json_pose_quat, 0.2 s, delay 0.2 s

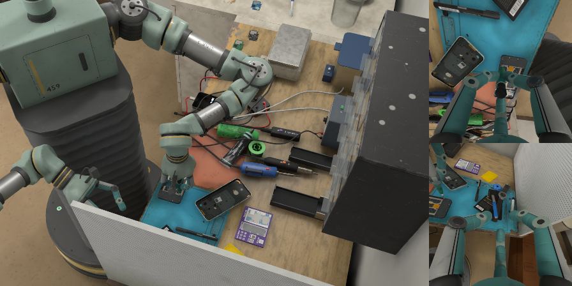R 411 -30 141, 71 50 -50, 49 -86 -15, 36, tips 0 -26 146, 23 13 147, -22 12 146. L 381 177 92, 0 0 -100, -12 -99 0, 6, tips 0 14 146, 10 -5 147, -8 -3 146. Base. Camera 1015 -79 1259, -50 29 -82, 48 87 1
{"right": {"position": [0.411, -0.030, 0.141], "rotation": [0.191, -0.846, -0.188, -0.461], "gripper": 0.036, "thumb": [0.000, -0.026, 0.146], "index": [0.023, 0.013, 0.147], "middle": [-0.022, 0.012, 0.146]}, "left": {"position": [0.381, 0.177, 0.092], "rotation": [0.001, -0.998, 0.058, -0.001], "gripper": 0.006, "thumb": [0.000, 0.014, 0.146], "index": [0.010, -0.005, 0.147], "middle": [-0.008, -0.003, 0.146]}, "base": [0.000, 0.000, 0.000]}

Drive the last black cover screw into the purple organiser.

{"right": {"thumb": [0.000, -0.025, 0.146], "index": [0.022, 0.013, 0.146]}, "left": {"position": [0.377, 0.178, 0.089], "rotation": [0.000, -0.954, -0.301, -0.001], "gripper": 0.034, "thumb": [0.000, -0.019, 0.122], "index": [-0.021, 0.018, 0.117], "middle": [0.021, 0.019, 0.116]}}
